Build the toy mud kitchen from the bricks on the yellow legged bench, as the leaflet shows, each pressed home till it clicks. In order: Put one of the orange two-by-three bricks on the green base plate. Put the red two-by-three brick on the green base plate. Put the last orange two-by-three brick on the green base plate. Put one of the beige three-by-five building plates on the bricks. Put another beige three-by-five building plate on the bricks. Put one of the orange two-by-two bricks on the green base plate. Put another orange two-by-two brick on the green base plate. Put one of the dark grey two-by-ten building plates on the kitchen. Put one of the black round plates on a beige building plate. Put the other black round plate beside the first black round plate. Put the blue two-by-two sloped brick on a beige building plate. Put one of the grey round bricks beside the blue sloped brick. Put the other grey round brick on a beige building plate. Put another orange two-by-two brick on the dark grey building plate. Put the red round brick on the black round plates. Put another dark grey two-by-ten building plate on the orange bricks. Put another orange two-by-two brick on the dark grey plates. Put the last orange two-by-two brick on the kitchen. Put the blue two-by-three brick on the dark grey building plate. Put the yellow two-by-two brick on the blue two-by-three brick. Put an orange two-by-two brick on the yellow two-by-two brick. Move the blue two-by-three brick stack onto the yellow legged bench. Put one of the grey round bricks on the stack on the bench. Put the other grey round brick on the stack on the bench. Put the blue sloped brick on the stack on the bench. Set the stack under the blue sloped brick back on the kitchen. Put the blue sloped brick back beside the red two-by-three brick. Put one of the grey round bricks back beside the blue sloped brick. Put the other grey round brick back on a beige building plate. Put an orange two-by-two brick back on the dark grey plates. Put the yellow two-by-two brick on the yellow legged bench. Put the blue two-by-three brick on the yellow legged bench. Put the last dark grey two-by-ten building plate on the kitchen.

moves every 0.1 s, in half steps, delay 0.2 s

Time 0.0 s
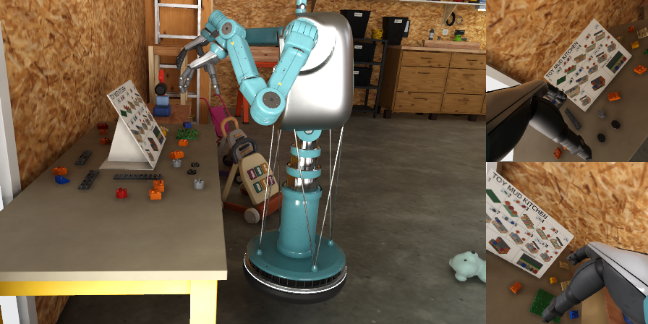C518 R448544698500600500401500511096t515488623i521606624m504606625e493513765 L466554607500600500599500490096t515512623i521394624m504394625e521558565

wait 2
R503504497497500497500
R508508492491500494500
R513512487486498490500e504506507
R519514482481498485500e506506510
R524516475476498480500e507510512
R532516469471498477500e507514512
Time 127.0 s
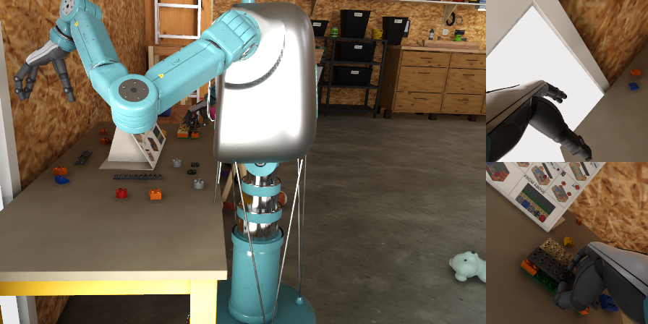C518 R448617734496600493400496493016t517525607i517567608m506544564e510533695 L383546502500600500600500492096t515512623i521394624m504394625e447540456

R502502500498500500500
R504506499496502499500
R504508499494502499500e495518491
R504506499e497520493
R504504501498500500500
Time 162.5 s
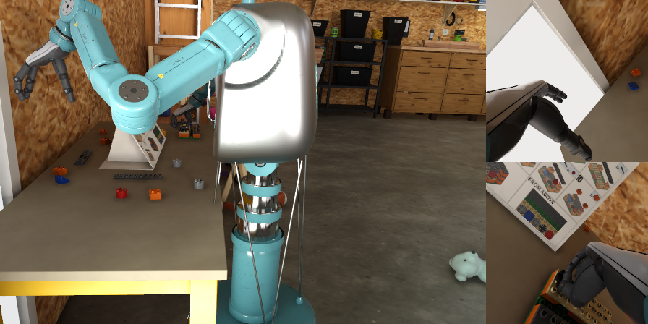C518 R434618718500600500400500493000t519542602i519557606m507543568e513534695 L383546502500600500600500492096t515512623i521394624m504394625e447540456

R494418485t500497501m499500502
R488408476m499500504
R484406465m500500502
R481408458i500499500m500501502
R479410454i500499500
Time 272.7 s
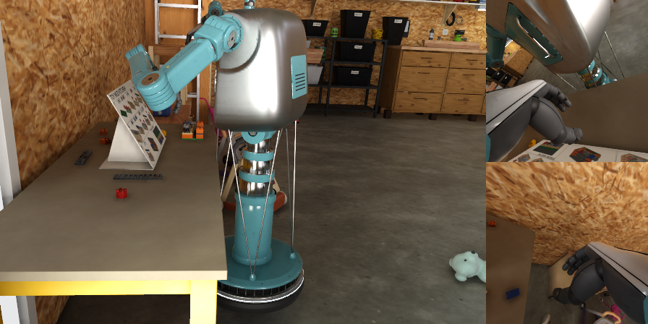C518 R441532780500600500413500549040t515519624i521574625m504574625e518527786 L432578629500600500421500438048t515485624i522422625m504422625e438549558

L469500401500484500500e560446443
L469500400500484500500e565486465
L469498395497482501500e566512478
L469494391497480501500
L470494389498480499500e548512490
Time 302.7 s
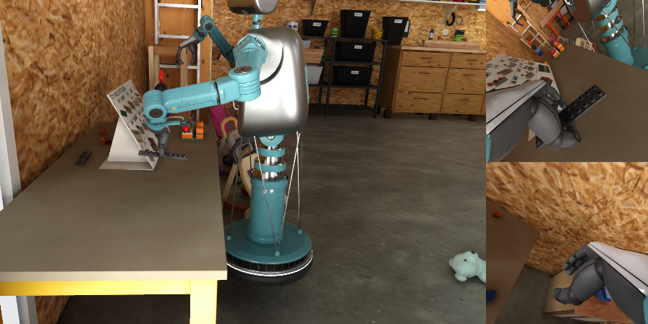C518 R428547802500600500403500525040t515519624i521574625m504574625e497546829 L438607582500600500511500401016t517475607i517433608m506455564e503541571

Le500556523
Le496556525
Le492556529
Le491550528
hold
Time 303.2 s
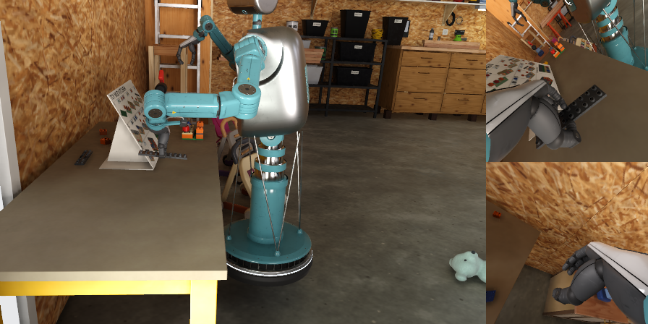C518 R428547802500600500403500525040t515519624i521574625m504574625e497546829 L438607582500600500511500401016t517475607i517433608m506455564e504556576

hold
hold
hold
L508500519500506500500e510498497
L518498542500514500500e521494496
L531496568500522497500e527498498
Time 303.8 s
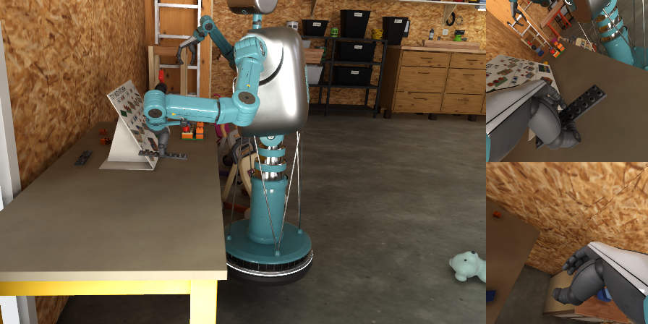C518 R428547802500600500403500525040t515519624i521574625m504574625e497546829 L438607582500600500511500401016t517475607i517433608m506455564e503562580

L538496584501526498500e528506504
L542498595501530498500e526508505
L544498599501532498500e521492496
L546498603501532498500e513486493
L546496603501532498500e502494497
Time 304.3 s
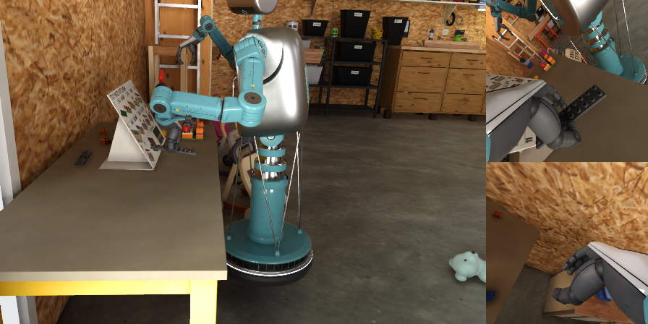C518 R428547802500600500403500525040t515519624i521574625m504574625e497546829 L446606599500600499491499400016t517475607i517433608m506455564e509562580

L545496602501532498500e493504502
L543496600501532496500
L542496602501534496500
L538496604501534498500
L531496606501532498500e439530523
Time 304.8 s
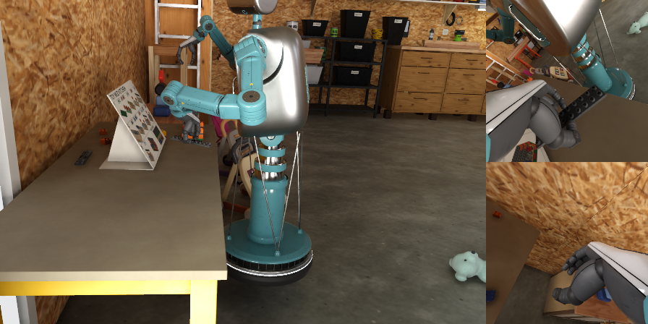C518 R428547802500600500403500525040t515519624i521574625m504574625e497546829 L458606626502600498462499407016t517475607i517433608m506455564e509561579

L524498608501532498500e428552543
L516498609501532498500
L509498611501532498500e408556575
L502496611501532498500e399542583
L496498612500532500500e394526589
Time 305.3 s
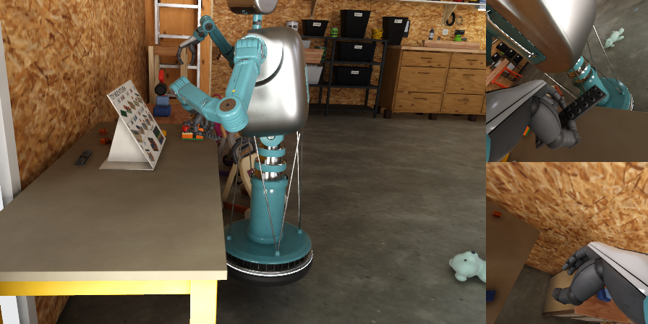C518 R428547802500600500403500525040t515519624i521574625m504574625e497546828 L466605654503600496437499423016t517475607i517433608m506455564e492571588

L489498611498532499500e390508594
L483498609498532499500e399498602
L480500606501532498500e410490607
L479500608501532498500e419480609
L477500607500530500500e430472615
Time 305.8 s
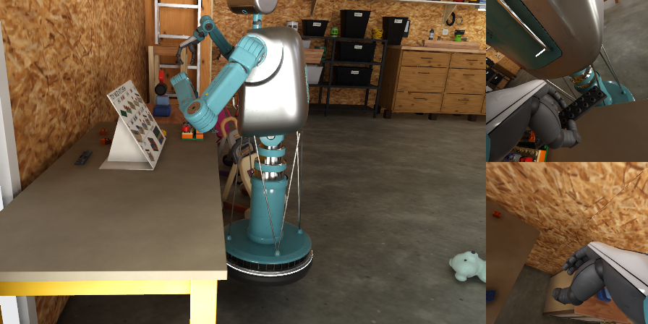C518 R428547802500600500403500525040t515519624i521574625m504574625e497546828 L464605683503600494417499445016t517475607i517433608m506455564e464576613

L476500608500530500500e447472622
L479500608500532500500e452458622
L477502607500532500500e457442622
L475508603500530500500e477446622
L480514594502528501500e495452616
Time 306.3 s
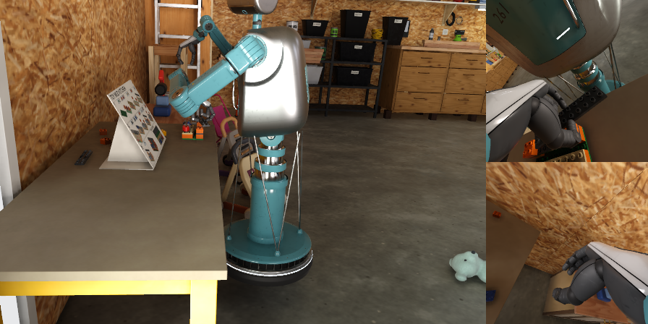C518 R428547802500600500403500525040t515519624i521574625m504574625e497546828 L458605712502600492404500472016t517475607i517433608m506455564e447569644

L489520563502518501500e502464578
L493524528500508503500e499476537
L497520508502504501500e497488510
L498512503e495492503
L500506503e496492502
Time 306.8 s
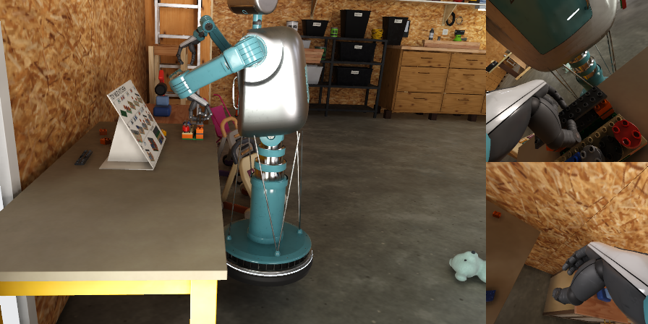C518 R428547802500600500403500525040t515519624i521574625m504574625e497546829 L454609731500600491400499492016t517475607i517433608m506455564e444557669

L502504501e497492500
Le497494500
hold
hold
hold
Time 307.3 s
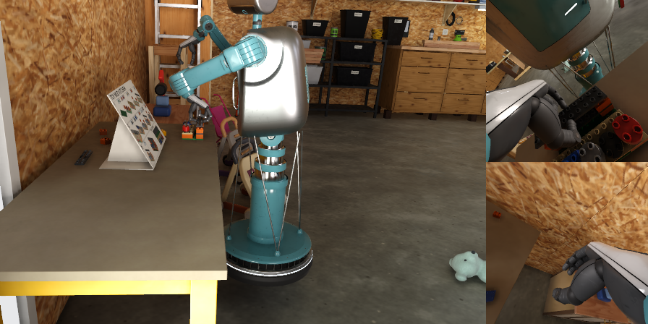C518 R428547802500600500403500525040t515519624i521574625m504574625e497546829 L454611732500600492400499493016t517475607i517433608m506455564e443555670

L500502500497500500500
L501504498494500501500
L501504498493500502500
hold
L500502500496498502500
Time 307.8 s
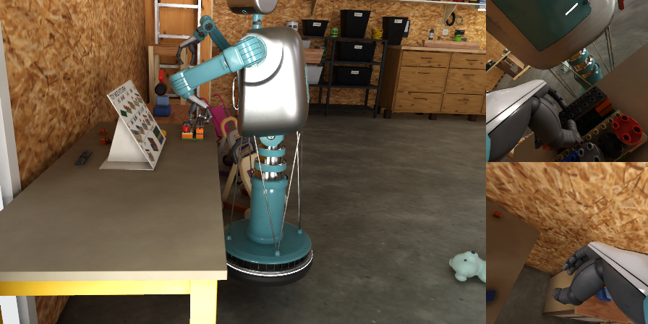C518 R428547802500600500403500525040t515519624i521574625m504574625e497546829 L454611731499599489400499493016t517475607i517433608m506455564e443555670

hold
hold
hold
L501504498
L503506500
L502506501
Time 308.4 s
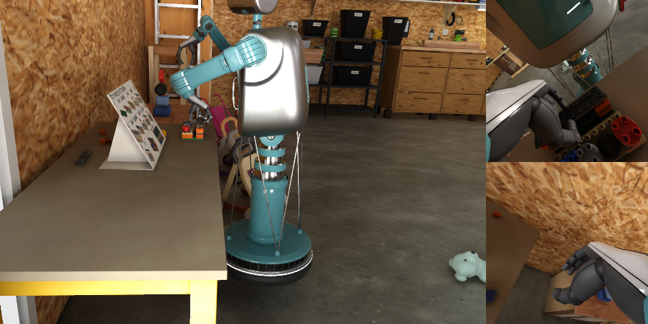C518 R428547802500600500403500525040t515519624i521574625m504574625e497546829 L454612731498599487400497492016t517475607i517433608m506455564e443555671

hold
L500504500
hold
L500506500
L500506500
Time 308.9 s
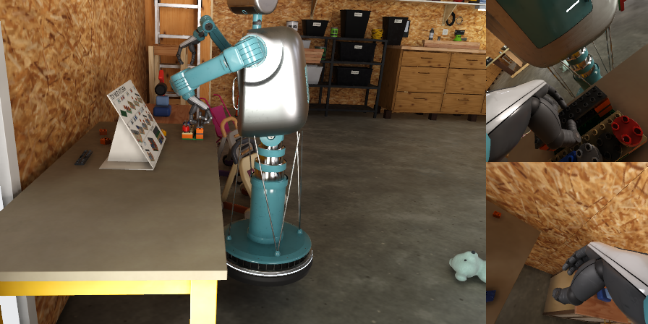C518 R428547802500600500403500525040t515519624i521574625m504574625e497546829 L454613731498599487400497492016t517475607i517433608m506455564e444555671

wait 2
Lt500497499i500503499
L500502500t500500501i500501500
L500500500t500501500i500499500
Lt500502500i500498500
L498492499507500498500t500503500i500497500
L498484499514500498500t500496499i500503499m500501511
L498482499518500499500t501487496i502511496m500501508
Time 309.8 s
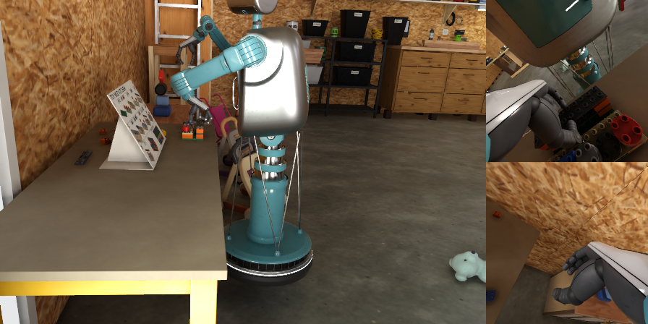C518 R428547802500600500403500525040t515519624i521574625m504574625e497546829 L454613731499599487400497492018t517476607i517431608m506455564e444556671

L499484502517502498500t502481493i503517493m500500503e487492474
L499490502510502497500t500499500i500501501m500500503e488486486
L499496502504500498500t500504503i499499504e491488495
Lt499506504
L500502500t500500501
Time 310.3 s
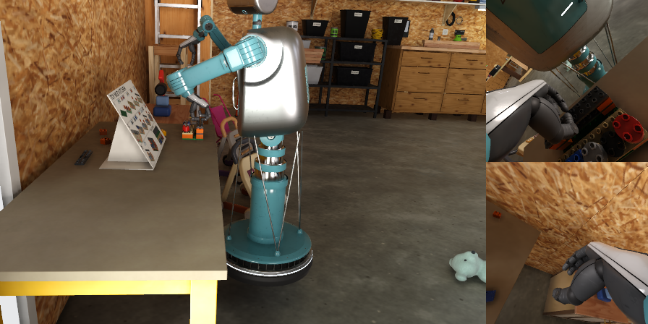C518 R428547802500600500403500525040t515519624i521574625m504574625e497546829 L454610732500600500400500492002t518465604i519441605m506456572e441554665

Lt500498499i500503499
L500504500t501491496i502509495m500500497
L500506500t500499500i500501500m500500501
L500508500i500497501m500500501
L500512500
